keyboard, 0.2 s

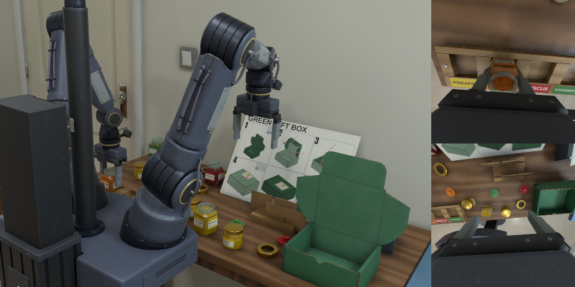R 125 394 1253, 0 100 0, 81 0 -58, 110. L -331 630 1484, 0 100 0, 81 0 -58, 58. Base. Camera 686, 1 31 95, 100 -4 0

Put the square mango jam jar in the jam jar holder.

L> f1 z14
